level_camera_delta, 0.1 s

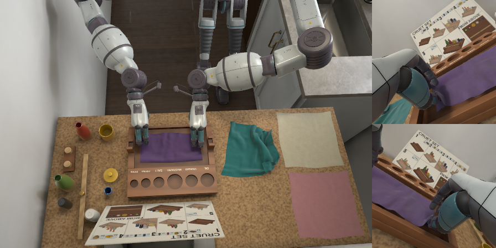R -139 1163 447, 5 88 -48, 6 -48 -88, 19, tips 21 38 153, 30 77 155, 6 77 154. L 79 1161 442, 3 88 -48, -4 48 88, 19, tips 21 -38 153, 30 -77 155, 6 -77 154. Base. Camera 1214, 3 91 41, 100 -3 0

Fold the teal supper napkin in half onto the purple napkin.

R499498505501501500501t500500500i500500500m500500500 L500498506501500500499t500501500i500500500m500500500 B500500500
